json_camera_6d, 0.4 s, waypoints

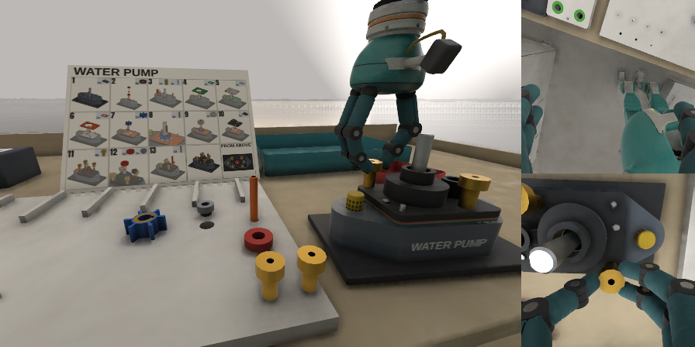R 158 -20 308, 1 95 31, -98 6 -17, 16, tips 0 -16 144, 12 18 146, -12 17 146. L -355 -194 -83, 0 95 31, 88 -15 46, 126, tips 0 75 145, 12 -74 147, -12 -74 147. Base. Head -29 18. Camera 188, 0 -95 -31
{"right": {"position": [0.158, -0.020, 0.308], "rotation": [0.182, 0.300, -0.937, -0.983, 0.064, -0.170], "gripper": 0.016, "thumb": [0.000, -0.016, 0.144], "index": [0.012, 0.018, 0.146], "middle": [-0.012, 0.017, 0.146]}, "left": {"position": [-0.355, -0.194, -0.083], "rotation": [-0.480, -0.275, 0.833, 0.877, -0.151, 0.456], "gripper": 0.126, "thumb": [0.000, 0.075, 0.145], "index": [0.012, -0.074, 0.147], "middle": [-0.012, -0.074, 0.147]}, "base": [0.000, 0.000, 0.000], "head": [-0.499, 0.319]}

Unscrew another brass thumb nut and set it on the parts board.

{"right": {"position": [0.158, -0.020, 0.309], "rotation": [0.898, 0.132, -0.420, -0.440, 0.282, -0.853], "gripper": 0.000, "thumb": [0.000, -0.005, 0.140], "index": [0.012, 0.007, 0.143], "middle": [-0.012, 0.007, 0.143]}, "left": {"position": [-0.355, -0.194, -0.083], "rotation": [-0.480, -0.275, 0.833, 0.877, -0.151, 0.456], "gripper": 0.126, "thumb": [0.000, 0.075, 0.145], "index": [0.012, -0.074, 0.147], "middle": [-0.012, -0.074, 0.147]}, "base": [0.000, 0.000, 0.000], "head": [-0.496, 0.317]}
